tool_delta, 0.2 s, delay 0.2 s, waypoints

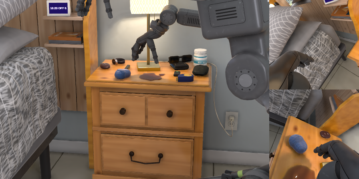R 43 470 1867, 1 100 -1, -86 1 51, 95, tips 15 -8 124, 21 102 126, 4 102 125, -13 102 122, -27 100 105. L -138 242 1642, 0 100 0, 85 0 -53, 96, tips 15 12 123, 21 -106 124, 4 -106 125, -13 -107 122, -28 -104 102. Camera 549, 0 31 95, 100 0 0

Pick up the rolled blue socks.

R554570490499500533500t500500500i500500500m500500500l500502500 L500500500500500500500
